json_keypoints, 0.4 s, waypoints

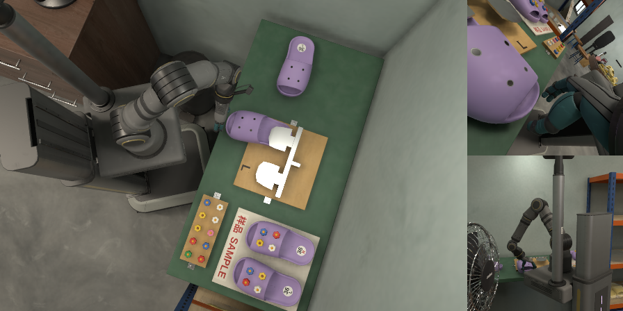R 328 24 40, 1 0 -100, -53 -85 0, 51, tips 13 8 105, 17 71 105, 4 72 105. Base. Camera 299 -291 1236, 3 15 -99, 98 -21 0
{"arm": {"points": [327.1, 24.3, 160.1, 346.4, 54.4, 40.1, 309.1, -6.0, 40.0], "thumb": [12.7, 7.9, 104.6], "index": [17.5, 71.4, 105.4], "middle": [3.8, 71.6, 104.9]}, "base": [0.0, 0.0, 0.000]}

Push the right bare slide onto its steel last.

{"arm": {"points": [384.9, -10.8, 159.5, 404.2, 19.8, 39.6, 366.3, -41.4, 39.4], "thumb": [13.0, 6.9, 104.5], "index": [17.5, 71.6, 106.0], "middle": [3.8, 71.9, 104.8]}, "base": [-0.1, 0.1, 0.000]}
